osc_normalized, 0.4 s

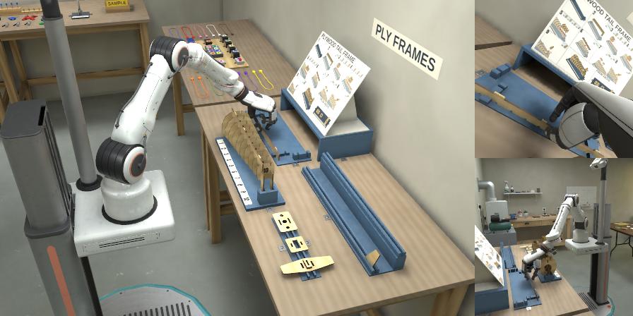R 646 462 46, 11 -2 -99, 99 -8 12, 2, tips 21 49 177, 22 84 178, 9 62 106, -14 57 94, -31 55 84. Base. Camera 101 -1164 1051, 21 80 -56, 97 -26 0

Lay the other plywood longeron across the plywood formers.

[0.001, 0.002, -0.063, 0.000, 0.000, 0.000, 0.97, 0.000, 0.000, 0.000, 0.000, 0.000, 0.000, 0.000, 0.000, 0.000, 0.000, 0.000, 0.000, 0.000, 0.000, 0.000, 0.000, 0.000, 0.000]
